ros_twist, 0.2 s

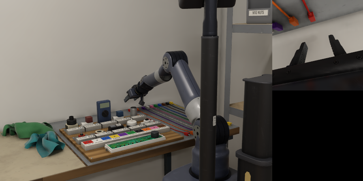R 808 -145 79, 82 -4 -57, 5 100 0, 56. Base. Camera -724 911 547, 79 -57 -22, -59 -81 -3

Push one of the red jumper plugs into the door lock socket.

twist: {linear: {x: 0.000, y: 0.002, z: -0.053}, angular: {x: 0.00, y: 0.00, z: 0.00}}
gripper: {position: 0.025}
cmd_vel: {linear: {x: 0.000, y: 0.000}, angular: {z: 0.00}}
